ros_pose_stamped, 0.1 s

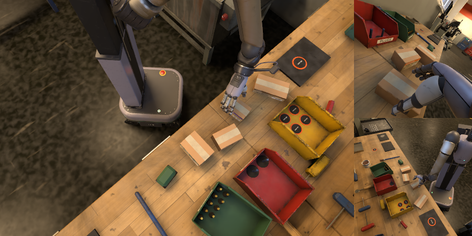R 420 -340 54, 22 -24 -95, -62 -78 5, 79, tips 13 -7 104, 18 85 106, 3 85 105, -10 86 102. Camera 224 -648 772, -2 32 -95, 100 6 0
pose: {position: {x: 0.4196, y: -0.3401, z: 0.0543}, orientation: {x: 0.933, y: -0.321, z: 0.145, w: 0.078}}
gripper: {position: 0.0792}
thumb: {thumb_x: 0.0126, thumb_y: -0.0065, thumb_z: 0.1043}
index: {index_x: 0.0177, index_y: 0.0852, index_z: 0.1055}
middle: {middle_x: 0.0033, middle_y: 0.0855, middle_z: 0.1052}
ring: {ring_x: -0.0104, ring_y: 0.0859, ring_z: 0.1022}

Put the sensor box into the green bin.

pose: {position: {x: 0.4192, y: -0.3401, z: 0.0354}, orientation: {x: 0.933, y: -0.320, z: 0.146, w: 0.077}}
gripper: {position: 0.0651}
thumb: {thumb_x: 0.0126, thumb_y: 0.0085, thumb_z: 0.1063}
index: {index_x: 0.0177, index_y: 0.0792, index_z: 0.1065}
middle: {middle_x: 0.0033, middle_y: 0.0815, middle_z: 0.1052}
ring: {ring_x: -0.0104, ring_y: 0.0835, ring_z: 0.1023}
